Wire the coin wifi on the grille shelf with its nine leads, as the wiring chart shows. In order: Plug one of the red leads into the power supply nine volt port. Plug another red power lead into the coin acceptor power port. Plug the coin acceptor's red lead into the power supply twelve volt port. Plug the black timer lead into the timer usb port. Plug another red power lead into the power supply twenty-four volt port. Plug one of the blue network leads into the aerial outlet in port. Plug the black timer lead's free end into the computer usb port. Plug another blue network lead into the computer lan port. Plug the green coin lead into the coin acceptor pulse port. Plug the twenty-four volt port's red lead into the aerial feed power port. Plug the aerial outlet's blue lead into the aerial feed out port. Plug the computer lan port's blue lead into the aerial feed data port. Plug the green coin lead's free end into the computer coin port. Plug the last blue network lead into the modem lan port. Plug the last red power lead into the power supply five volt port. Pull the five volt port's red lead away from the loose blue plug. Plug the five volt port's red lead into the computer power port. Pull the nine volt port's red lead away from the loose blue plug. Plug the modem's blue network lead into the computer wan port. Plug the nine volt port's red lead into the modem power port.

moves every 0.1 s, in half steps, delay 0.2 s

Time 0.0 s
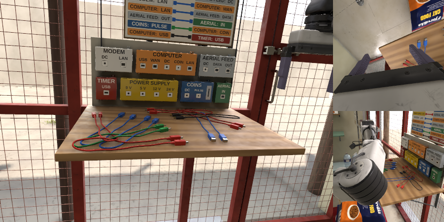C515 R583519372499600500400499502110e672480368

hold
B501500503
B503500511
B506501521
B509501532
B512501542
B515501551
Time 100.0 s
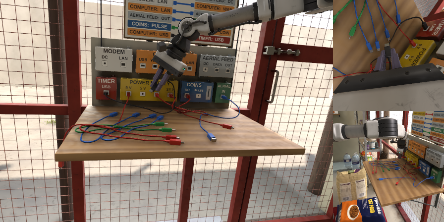C515 R491534440455589512424455547015e596458394

R487478509495574512500e486486502
R488478511492576515500
R490478509492578518500
R490476509492576518500
R487476509490574522500
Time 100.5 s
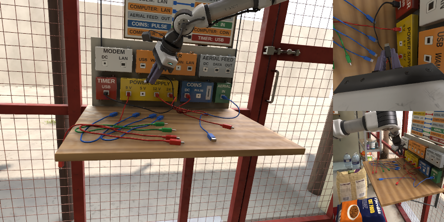C515 R487528443462584539479451584015e592449394

R487476509489574526500
R485476508490572531500
R485474508492570536500
R484472509495568542500e480516507
R482470510499566547500
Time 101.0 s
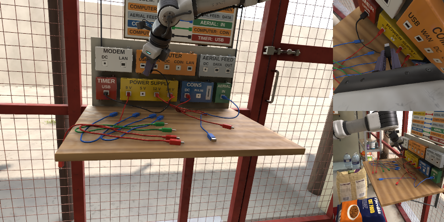C515 R484521446476580555549461578015e584451396

R482470510505566547500e480518507
R484482518509560543500e470516508
R484500528512550535500e466524510
R488516532509532522500e470528508
R491524529
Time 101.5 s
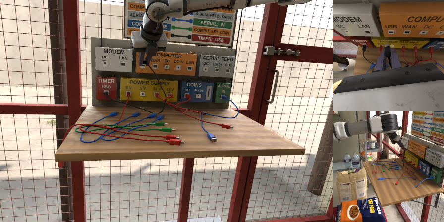C515 R480513449482570569594492533015e579456398

R496518520501502501500
R498508507
hold
hold
hold
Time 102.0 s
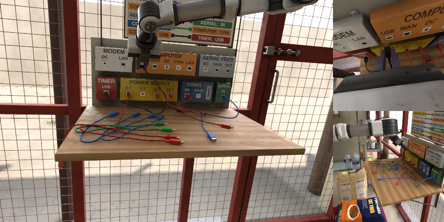C515 R478517455486565574598500519015e574461400

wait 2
R508496506
R515494511
R511496509
R504498504
R499500511
R496500520
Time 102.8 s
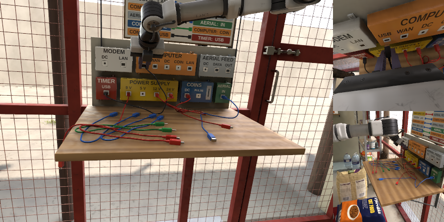C515 R480517457486566574598500519015e576461399

R498500515
R500500506
hold
hold
R498500504
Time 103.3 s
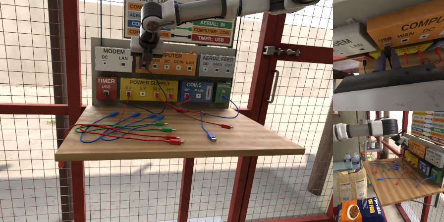C515 R479517460486566574598500519015e575461399

R497500508
R498500507
R498500507501500501500
hold
hold
R500500500
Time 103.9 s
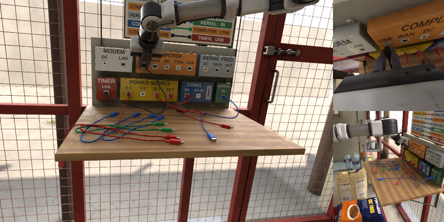C515 R479517460486566574598500518015e575461399

R502500493
R504504486
R504504486
R502502490
hold
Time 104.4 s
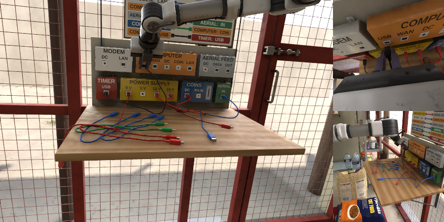C515 R479517458486565574598500519015e576461399

R500500500
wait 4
R500500503
R497500508
R495502515
R496502520
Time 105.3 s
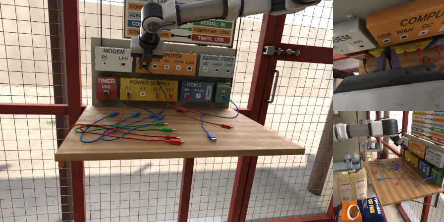C515 R480517457486565574598500519015e576461399

R499500514
hold
hold
R498498504
hold
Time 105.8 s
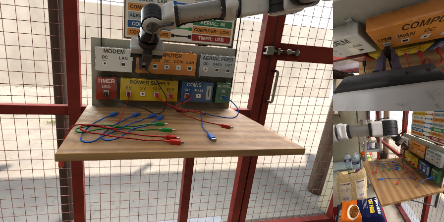C515 R479518460486566574598500519015e575462400

R498498510
R496498514
R496498514
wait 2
R497498511497500500500
R498498510493500498500
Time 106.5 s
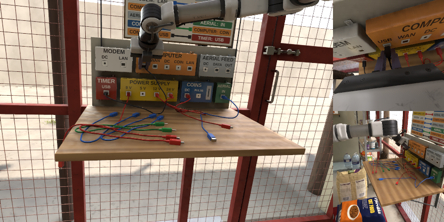C515 R479517461486566574598500518015e574462400

R498496510492500500500
R498496510492500500500
hold
hold
hold
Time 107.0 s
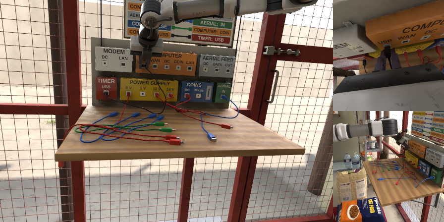C515 R479517461487572568598500518015e573461400

hold
R498498510
R498500513
R498500515
R498500518
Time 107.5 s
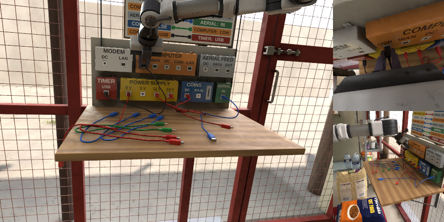C515 R479517462487572568598500518015e573461400

hold
hold
R498500507
R500498500
R500498497
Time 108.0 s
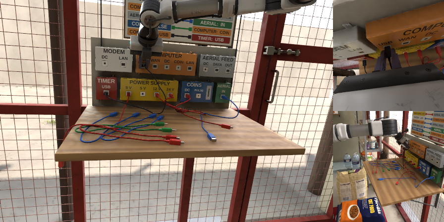C515 R479517462488572568598500518015e573461400

hold
hold
R501498499500500500529
hold
hold
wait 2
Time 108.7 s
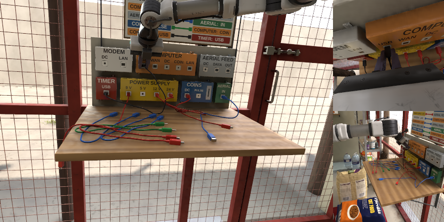C515 R479517462487572569598500518017e573461400

hold
R500494494
R502478485
R506470465500502500500
R513474440500506500500e512472495
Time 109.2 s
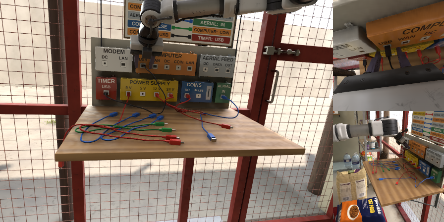C515 R479516461487572569598500518044e574461400

R518494419500514500500e512474495
R525526405500520500500e500498500
R528548399499528499500e483518505
R531554397499540499500e464526508
R533562408499552499500e444538510
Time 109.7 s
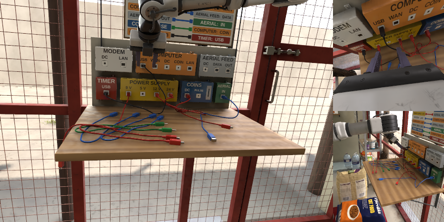C515 R484515441495571570600500507044e576456399

R531578427499560499500e426536508
R524592449499556499500e419516503
R514594471501542499500e426514499
R509580486501528499500e450530499
R506560492499518499500e473536503
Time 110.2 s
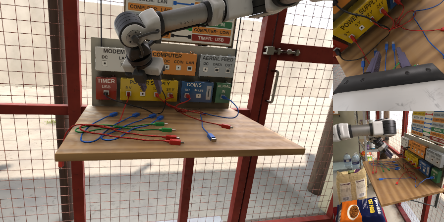C515 R491535422527571565592500461044e561464400

R503534494
R500514497500504500500
hold
R500500500499500501500
hold
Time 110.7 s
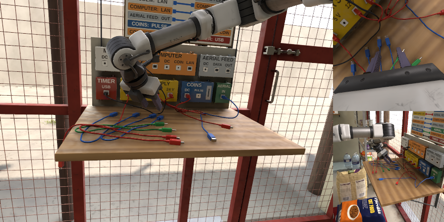C515 R492546420535570562587500451044e554470400

hold
hold
R506508516500498500484
R515518532500494500500
R524530548500492500500
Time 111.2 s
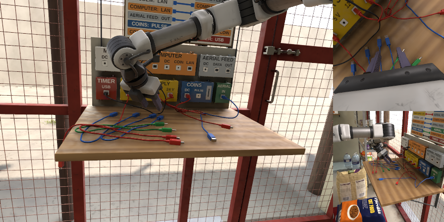C515 R492546420534571562587500451044e554470400

R530536557500490500500
R524540548500492500500
R517542533500494500500
R506536516
R501526504
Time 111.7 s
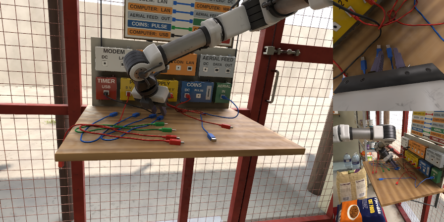C515 R498555433530571564590500457028e561471401

hold
R501508499
hold
hold
hold
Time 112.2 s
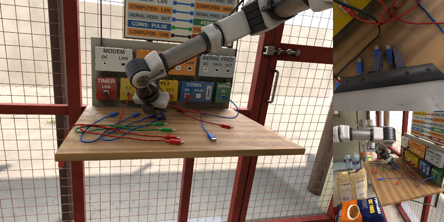C515 R499558434530570564591500458028e561474401

R500504497500500500472
R500500497
hold
R500500497499500501500
hold
R499496499
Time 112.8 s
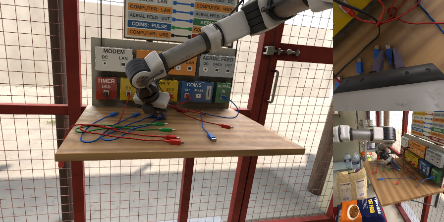C515 R499558434530570564591500458018e561474401

R500482500
R504464496500506500500
R521448484500524500500
R536440468500544500500
R552452447499564499500e489476499
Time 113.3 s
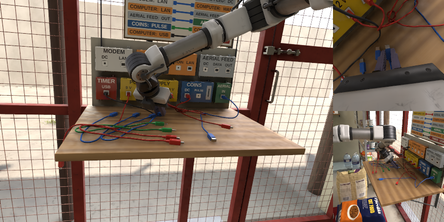C515 R500553433532571563589500455014e562472401

R562468428499578499500e473450497
R563484408499580499500e465436494
R555498394499570499500e468436491
R543518399499528499500e492478497
R531534412499482499500e534550507
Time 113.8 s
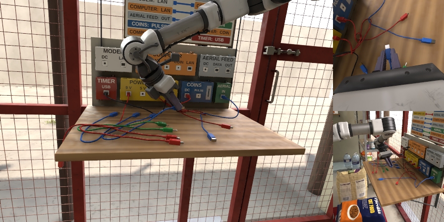C515 R514544415562571534547501412014e558462400

R520546433497466500500e538578509
R508552455500472500500e512564505
R503548476500484500500e500542500
R500538492e500530500
R500520500e500514500
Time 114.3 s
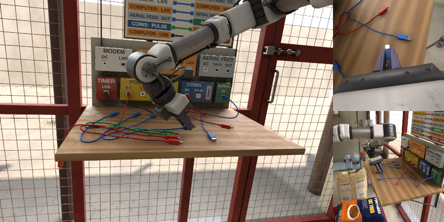C515 R520555396558571541558500418014e561470401

Re500506500
hold
hold
hold
hold
R500502500500500500530
